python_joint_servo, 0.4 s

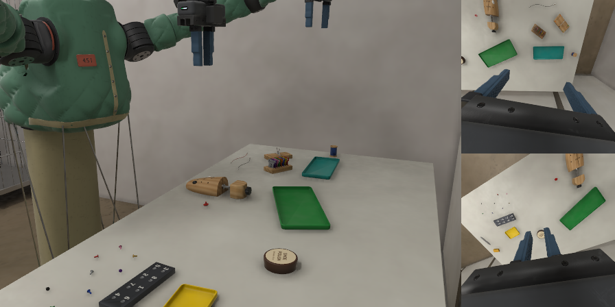R joints 114 41 -105 98 -73 89 -126, 804 -189 421, 1 -1 -100, 0 100 -1, 24. L joints 123 53 -108 91 109 -98 36, 805 393 519, 0 0 -100, 0 100 0, 110. Torso joints 714. Camera 1408 -907 459, -57 78 -26, 81 59 0
right.servo_j([1.996, 0.719, -1.832, 1.705, -1.269, 1.551, -2.198])
right.gripper.move(0.024)
left.servo_j([2.145, 0.926, -1.880, 1.584, 1.905, -1.718, 0.630])
left.gripper.move(0.110)
torso.move(0.714)

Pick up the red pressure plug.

right.servo_j([1.914, 0.702, -1.875, 1.821, -1.344, 1.427, -2.077])
left.servo_j([2.146, 0.925, -1.880, 1.583, 1.906, -1.719, 0.630])
